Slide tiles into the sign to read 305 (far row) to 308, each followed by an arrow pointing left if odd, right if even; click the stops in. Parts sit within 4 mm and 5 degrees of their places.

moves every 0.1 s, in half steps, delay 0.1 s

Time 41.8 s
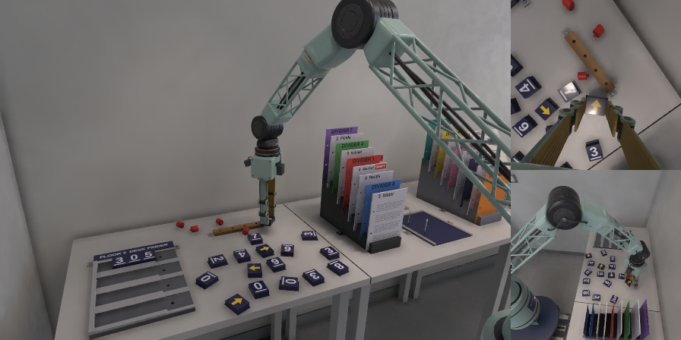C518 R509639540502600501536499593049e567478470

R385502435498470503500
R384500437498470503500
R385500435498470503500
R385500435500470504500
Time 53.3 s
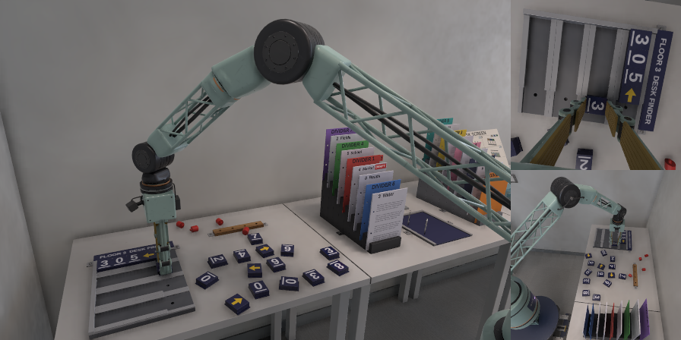C518 R429646472500600500461500592049e518498430

R465504484
R482504492
hold
hold
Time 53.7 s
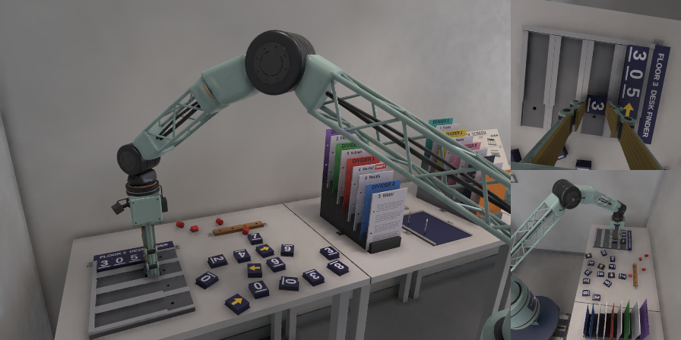C518 R423646470500600500461500592049e515501429

hold
R500504500500500500510
hold
hold
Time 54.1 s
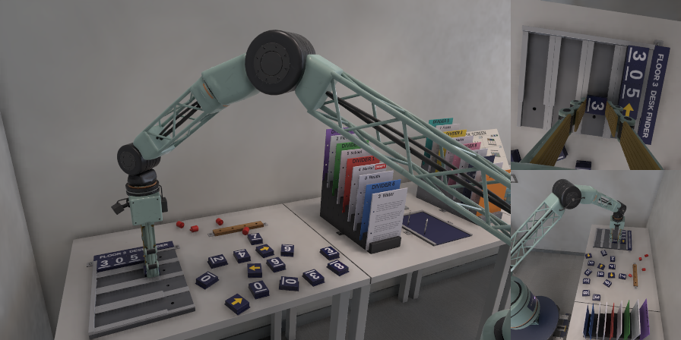C518 R423646470500600500461500592049e515501429

hold
hold
hold
R502494501500502500500
R507478500500506500500
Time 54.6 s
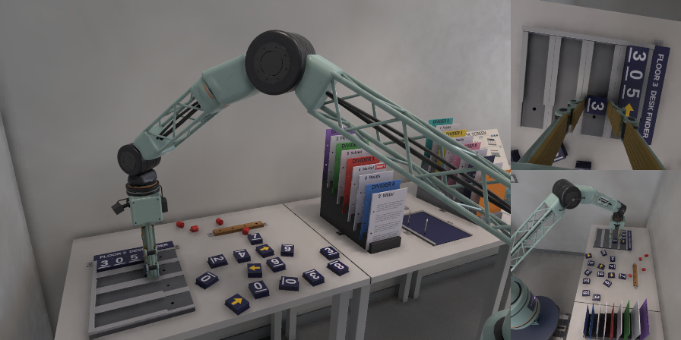C518 R423647470500600500461500592059e515500429

R530468496500522500500
R568472491500548500500
R600486487500570500500
R619492481500584500500
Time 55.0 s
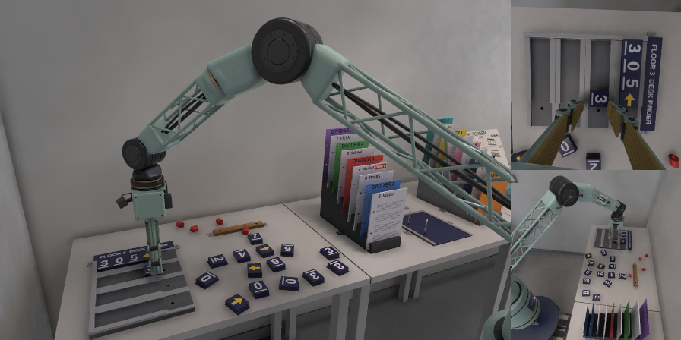C518 R429642469500600500477500597059e520493428

R628498479498590499500
R630504479498592496500
R615512481498582496500
R579518488498556496500
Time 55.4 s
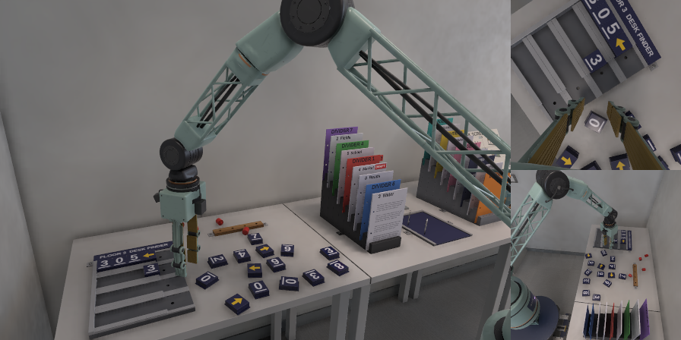C518 R457642464498600501545500589059e536474426

R543520493499530495500
R515512497497512494500
R503504499
hold
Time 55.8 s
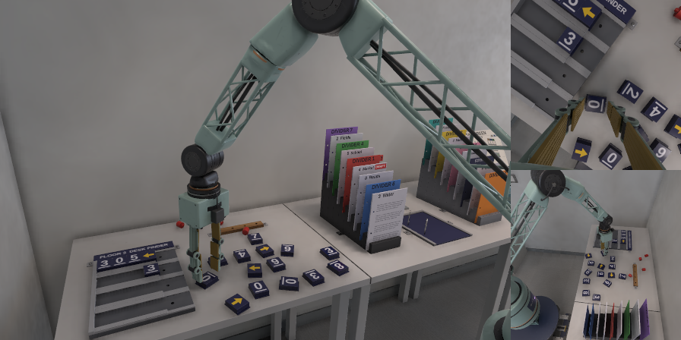C518 R466645463499600501562501578059e537473427

hold
R498510499
R501518498
R501522498
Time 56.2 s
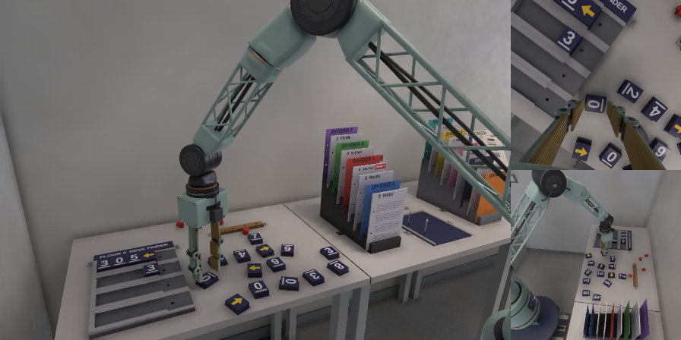C518 R466645463500600500562500578059e537474427

R500518500
R498512499
R500506500
hold
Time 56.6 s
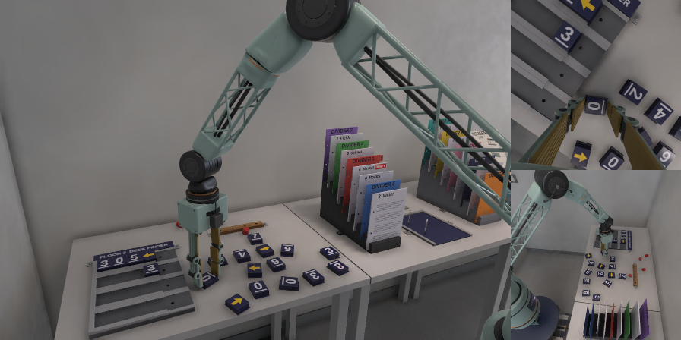C518 R465649463500600500562500578059e535476428

hold
R500500500500500500460
R500500500500500500460
R500500500500500500460
hold
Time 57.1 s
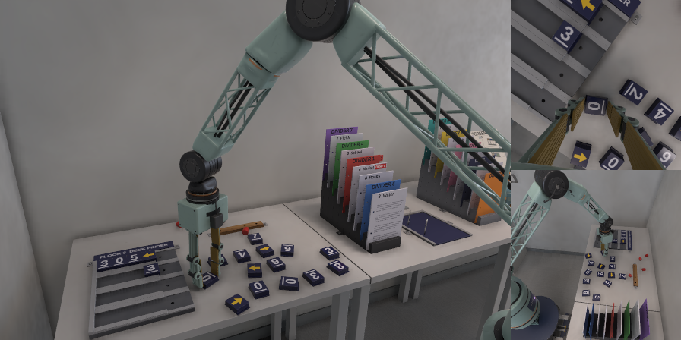C518 R466649463500600500562500578056e535476428

R500500500500500500460
R500500500500500500490
R500498500500500500490
R500490500500500500490
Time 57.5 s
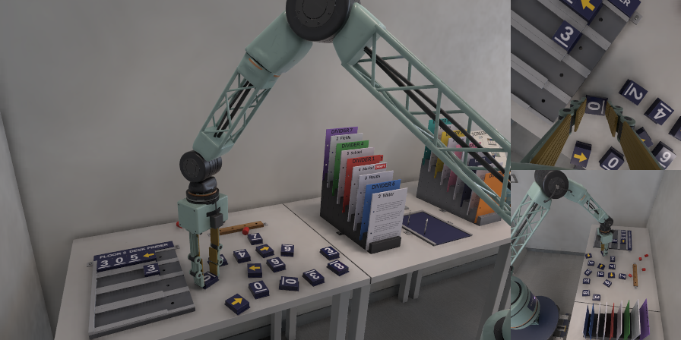C518 R466649463500600500562500578049e535476428

R500476500
R497458501500504500500
R492448502500514500500
R480460507500538500500
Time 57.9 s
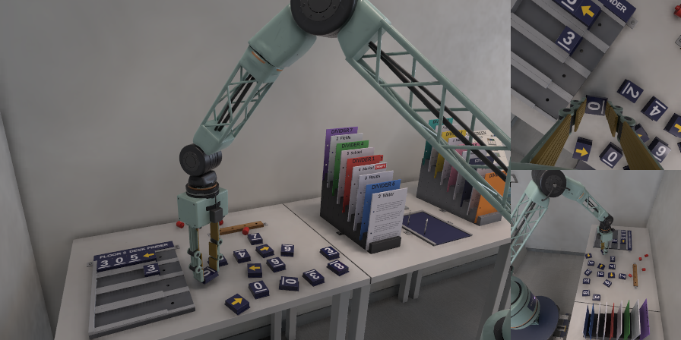C518 R465643463500600500564500577049e537473427

R468482511501560498500
R458500517500576500500
R455500518500584500500
R455500518501586503500
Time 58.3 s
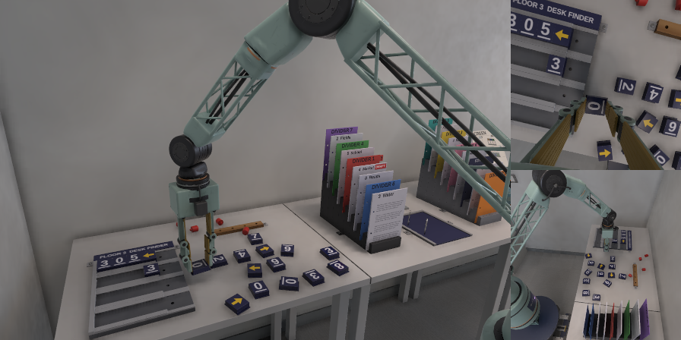C518 R457639466501600500594499535049e535475427

R454502515501586503500
R455502518502584501500
R455498518502584501500
R455500518501586503500
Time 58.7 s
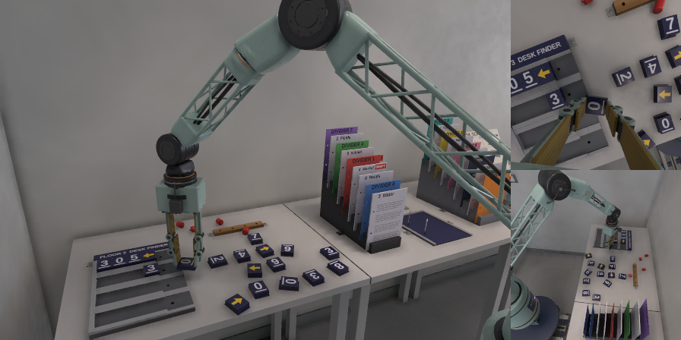C518 R449639469501600500598499482049e531480428

R455500518501586503500
R455502518501586503500
R454508515502586501500
R457512514503578502500
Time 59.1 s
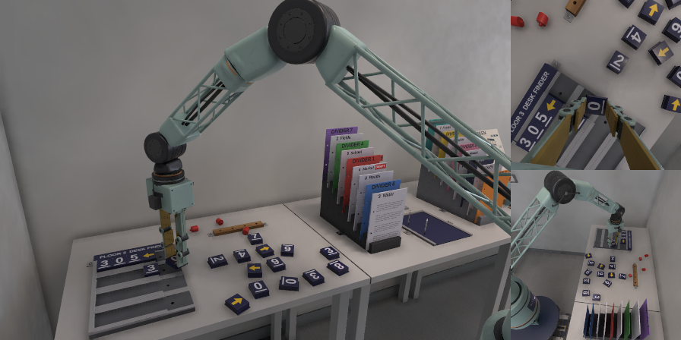C518 R440639473501600499570499428049e527486430

R468522511502556501500
R482526508501534503500
R494526503501516503500
R499520502
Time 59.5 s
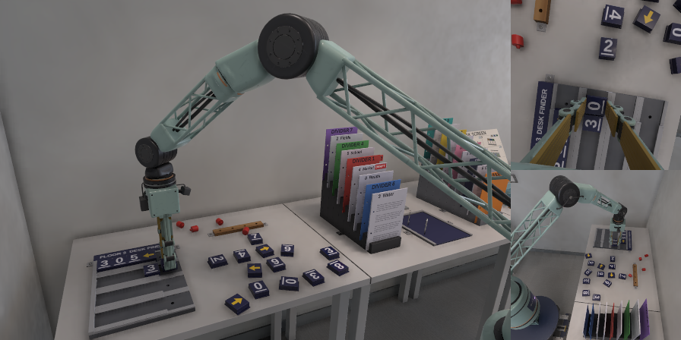C518 R434644475501600500539499408049e522493432

R500514500
R503512499
hold
hold
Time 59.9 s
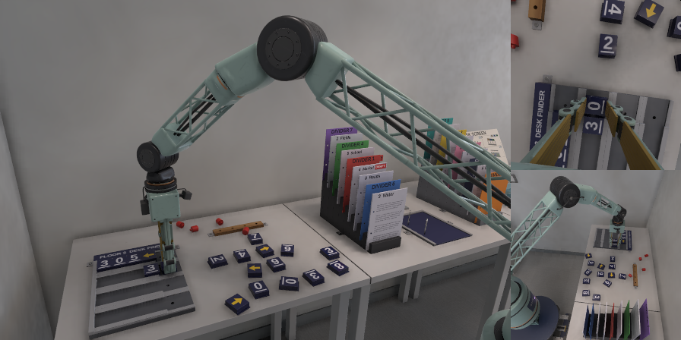C518 R434646475500600500539500408049e521494432

R500504500
hold
R497504498
R487504495
R474504489
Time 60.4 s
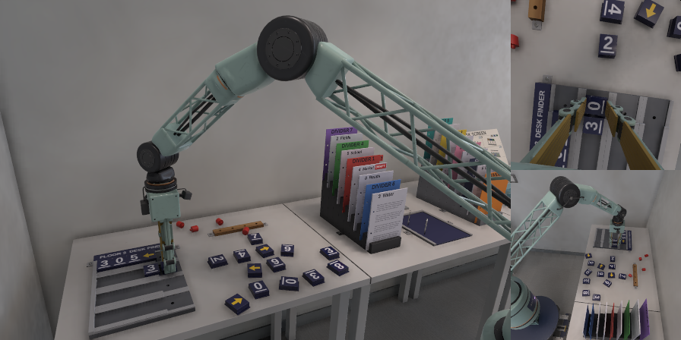C518 R433646474500600500539500408049e521495432

R455504481
R447504476500498500500
R452504479
R469504486
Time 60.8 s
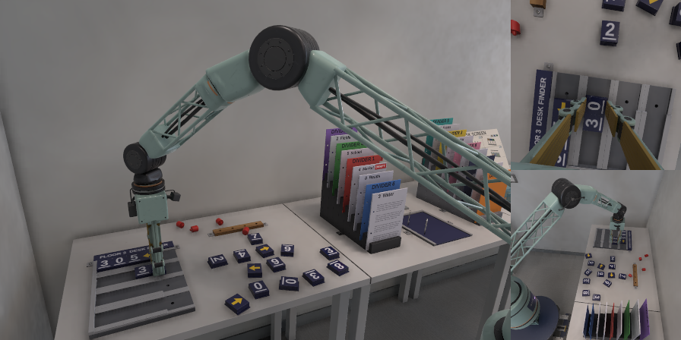C518 R425646471501600500539500408049e517498430

R485504494
R495504497
hold
hold
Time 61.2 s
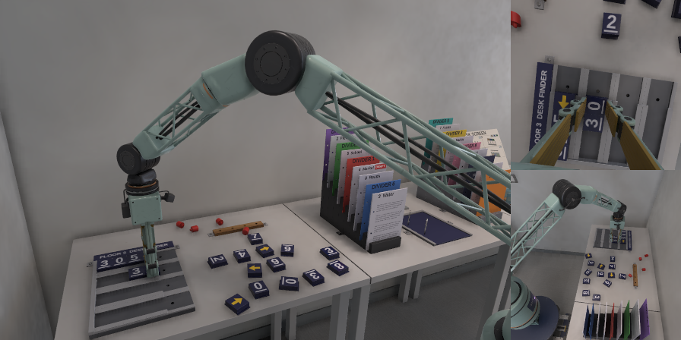C518 R422646470500600500539500408049e515501429

R500504500500500500510
hold
hold
hold
R500496500
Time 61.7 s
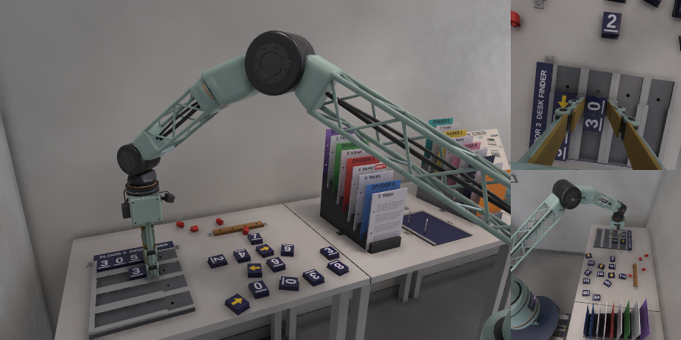C518 R422647470500600500539500408059e515501429

R504482500500496500500
R518470506500486500500
R550470517500464500500
R583482528500444500500
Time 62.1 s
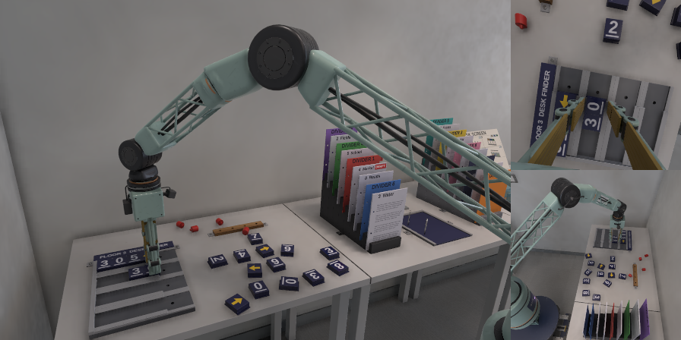C518 R425643470500600500546500411059e517498429

R603492534500430500500
R607496534498426499500
R606500536499424497500
R606498536499426497500
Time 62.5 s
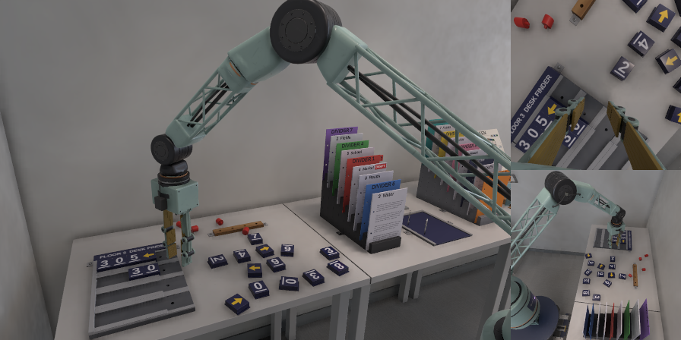C518 R445641477498600500582501443059e528486433

R604498535500426496500
R604500535500426496500
R604500535500426496500
R606500536500428496500
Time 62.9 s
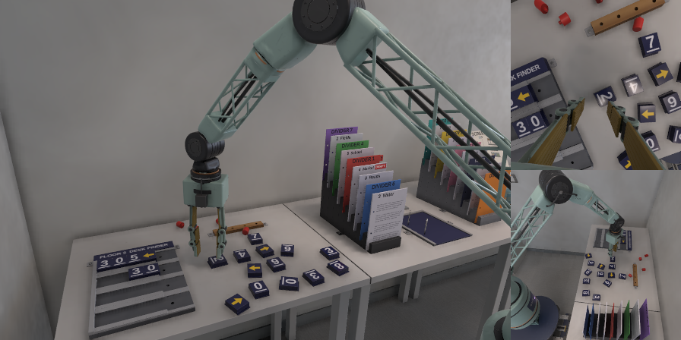C518 R467641484498600500600502494059e539477438

R604500535500428496500
R604500535500428496500
R603500534500428496500
R600500535500428496500
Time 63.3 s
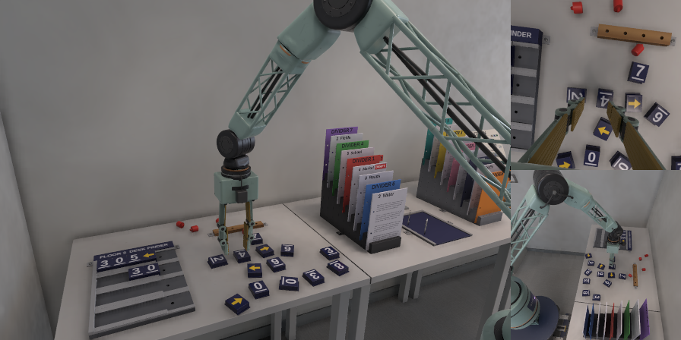C518 R488641492498600500590501544059e551470443

R601498533500430496500
R601500533500430496500
R601500533501430498500
R597506536501430498500
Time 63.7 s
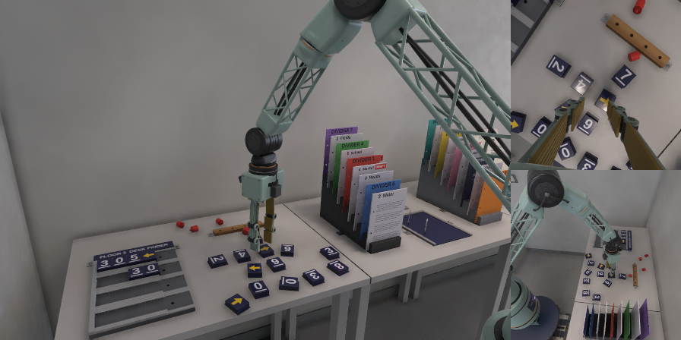C518 R509641499499600500557501582059e562465448

R597510533502432497500
R577514526500444496500
R551518516500464496500
R524516510500482496500
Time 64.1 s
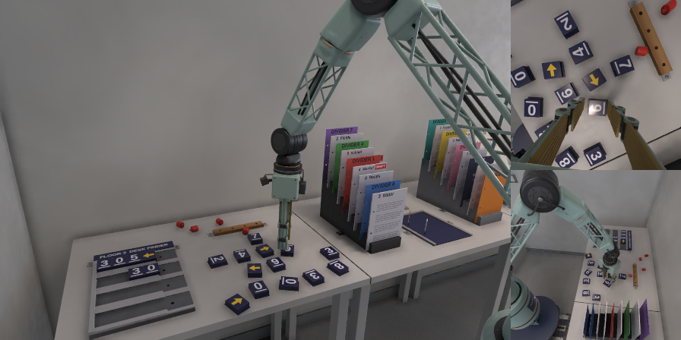C518 R528644505498600500515501599059e573462455

R508508502502494497500
hold
hold
R500510500
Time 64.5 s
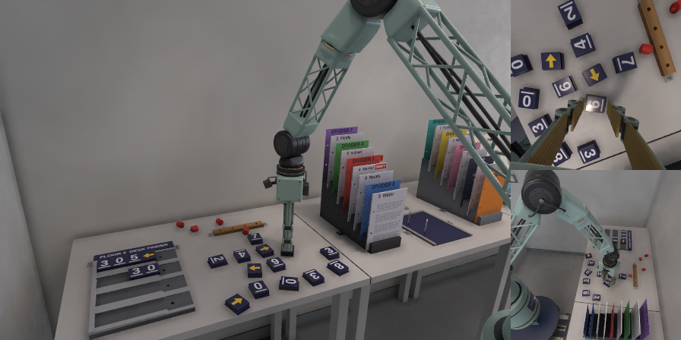C518 R529645505500600500512500599059e572463455

R501518498
R501524498500502500500
R500520500
R500514500
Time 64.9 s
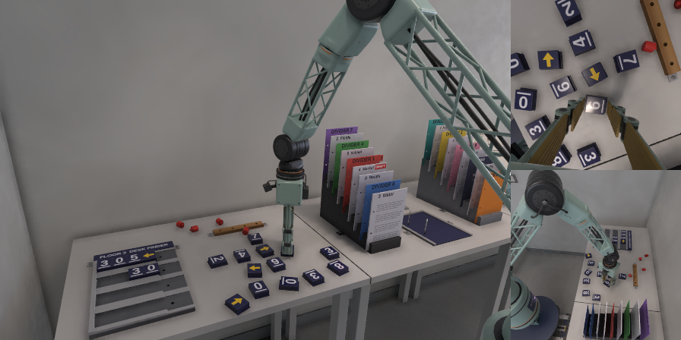C518 R529648505500600500513500599059e571464456

hold
hold
hold
R500500500500500500460
R500500500500500500460
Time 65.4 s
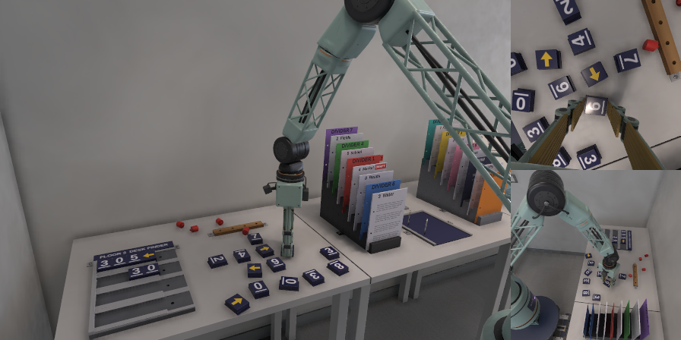C518 R529649505500600500513500599059e570465457

R499500502500500500460
R499500502500500500460
R500498500500500500490
R501486498500500500490
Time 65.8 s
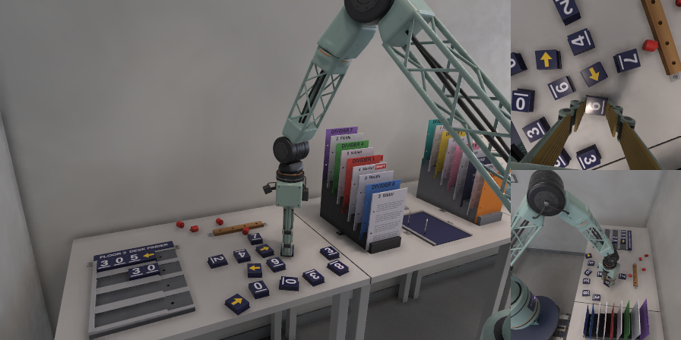C518 R529649505500600500513500599049e570465457

R498470499500502500490
R490454497500508500500
R476450493498518499500
R449464484498538499500
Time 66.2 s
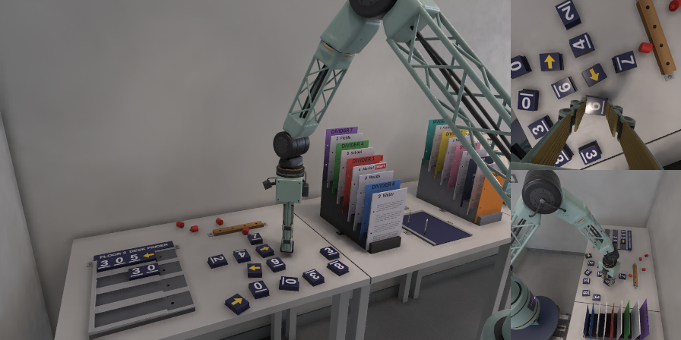C518 R528644505499600501515500599049e572462454

R424486476498558499500
R409500473500570500500
R406502471500572500500
R407500469501572503500
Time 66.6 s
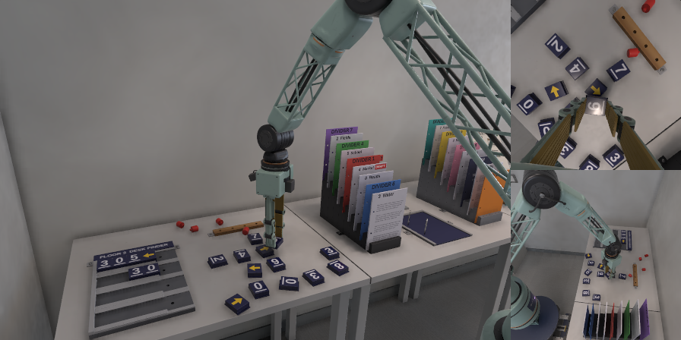C518 R515639501501600500550499587049e566462449

R407502469501572503500
R409500470501574503500
R406500471500574504500
R406500471500572504500
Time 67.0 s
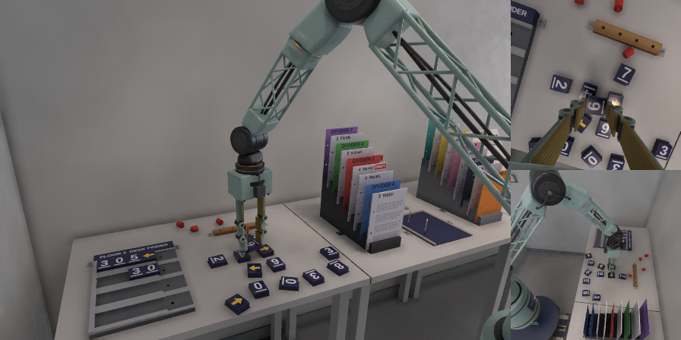C518 R496639494502600500586498550049e555467444

R408502472500572504500
R406502471501574503500
R407500469501574503500
R405502468501574503500
